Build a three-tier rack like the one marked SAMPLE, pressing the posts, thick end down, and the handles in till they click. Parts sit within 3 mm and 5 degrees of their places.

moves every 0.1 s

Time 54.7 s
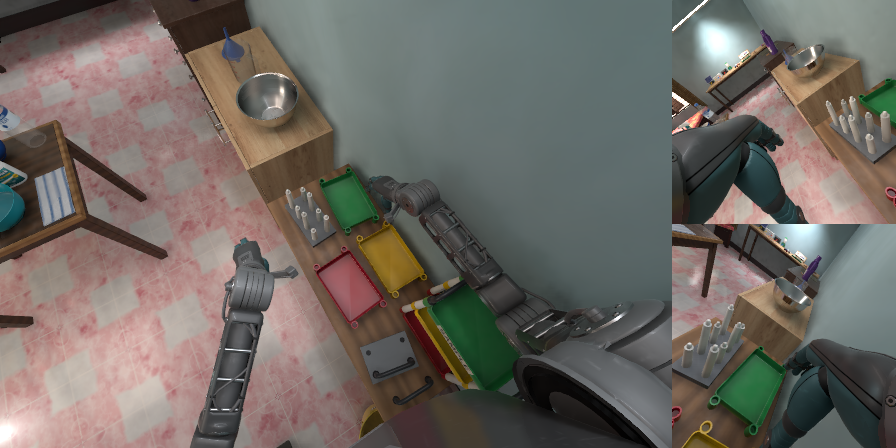C569 R530697349501600500449501586096t515488623i521606624m504606625r487607622e591640254 L446680296500600499551499414096t515512623i521394624m504394625r487393622e439643186 E470569

B568500499
B570500499
B571500500
B570500500
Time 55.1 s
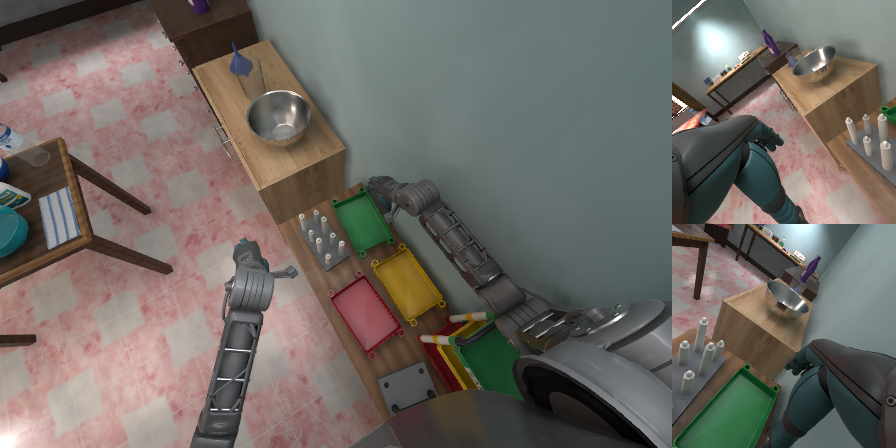C569 R533701349501600500449501586096t515488623i521606624m504606625r487607622e594644254 L448684296500600499551499414096t515512623i521394624m504394625r487393622e442647185 E470569

B568500500
B563500500
B556500500
B548500500
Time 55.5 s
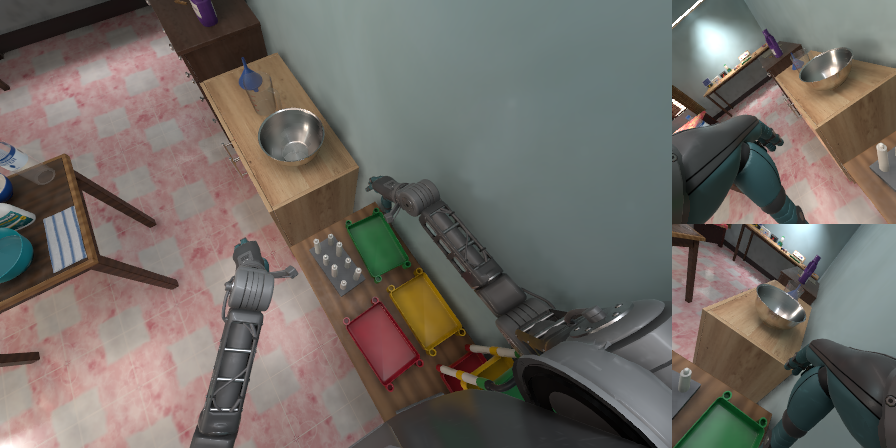C568 R532699351501600500449500586096t515488623i521606624m504606625r487607622e593642255 L448681298500600499551499414096t515512623i521394624m504394625r487393622e441645187 E470569

B539500500
B529500500
B518500500
hold
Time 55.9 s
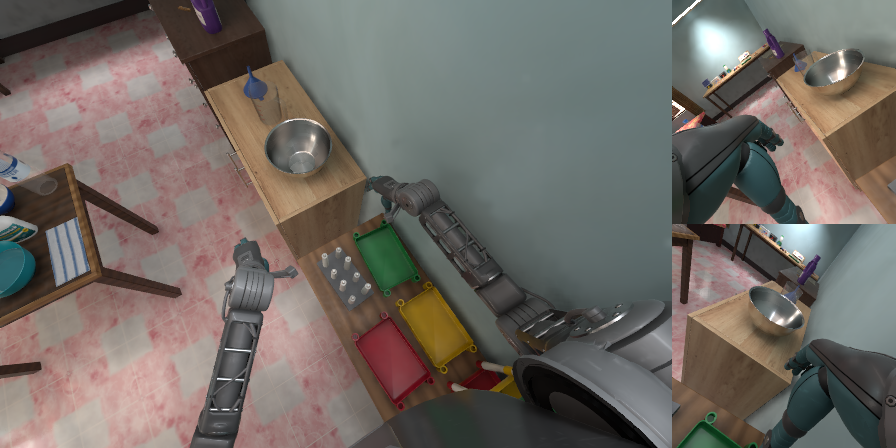C569 R536700342501600500449501586096t515488623i521606624m504606625r487607622e597643246 L452683289500600499551499414096t515512623i521394624m504394625r487393622e445646178 E470569

hold
hold
hold
hold
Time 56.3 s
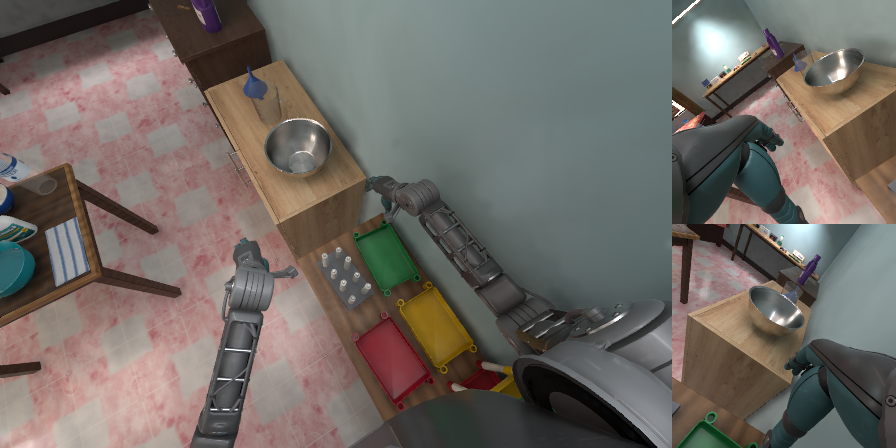C569 R537700342501600500449501586096t515488623i521606624m504606625r487607622e598643246 L452683288500600499551499414096t515512623i521394624m504394625r487393622e446646178 E470569

hold
hold
R499501497
R496505486499497498500
